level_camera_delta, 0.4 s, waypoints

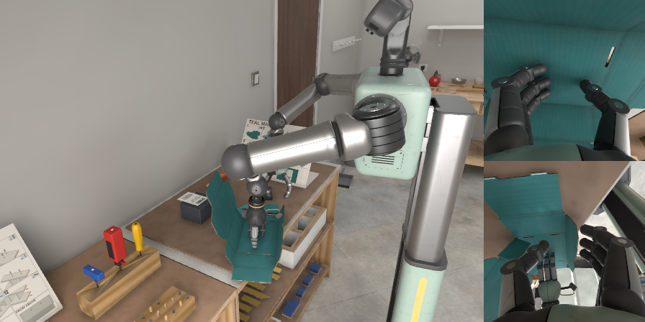R 130 733 1300, 0 91 -42, 99 -6 -13, 49, tips 0 -34 145, 23 33 146, 0 33 147, -23 33 147. L 26 805 1086, -4 100 2, -14 1 -99, 47, tips 0 35 144, 23 -36 145, 0 -30 146, -23 -30 146. Base. Camera 1654, -1 40 92, 100 3 0

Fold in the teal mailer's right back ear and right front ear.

R513548506497503506501t500500500i500500501m500500500r500500500 L501511498500500501485t500495500i500504501m500499500r500500500 B500500500
